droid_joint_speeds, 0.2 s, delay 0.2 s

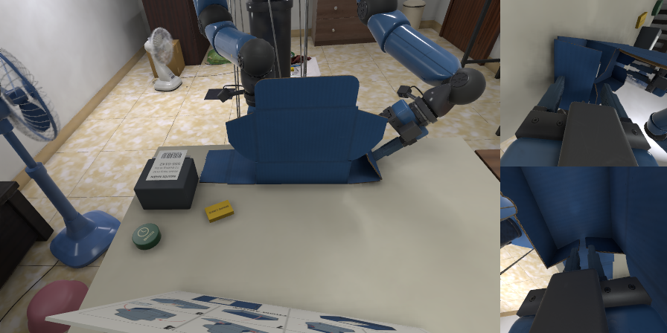R joints -23 17 80 0 -97 -62, 506 -34 876, 1 0 -100, 100 -8 1, 19. L joints 22 23 56 42 -100 -25, 518 233 864, -4 -73 -68, -3 -68 73, 71. Torso joints 769. Base. Camera 1109 -7 1323, -75 -8 -65, -4 100 -8

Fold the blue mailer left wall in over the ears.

[0.00, 0.00, 0.02, 0.00, -0.02, 0.00, 0.80, 0.00, 0.00, 0.00, 0.00, 0.00, 0.00, 0.25, 0.000, 0.000, 0.000, 0.00]
